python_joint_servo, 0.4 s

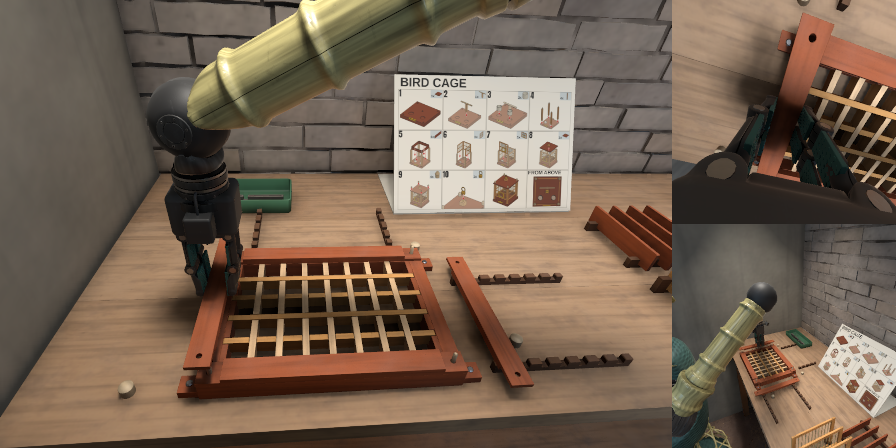R joints 133 -1 57 97 -44 -60 80, 618 220 75, 0 1 -100, -13 -99 -1, 29. Torso joints 408. Camera 190 153 450, 80 -20 -57, -21 -98 4
arm.servo_j([2.326, -0.014, 0.998, 1.701, -0.771, -1.054, 1.396])
arm.gripper.move(0.029)
torso.move(0.408)

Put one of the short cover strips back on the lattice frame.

arm.servo_j([2.324, -0.008, 0.985, 1.718, -0.776, -1.044, 1.395])
arm.gripper.move(0.000)
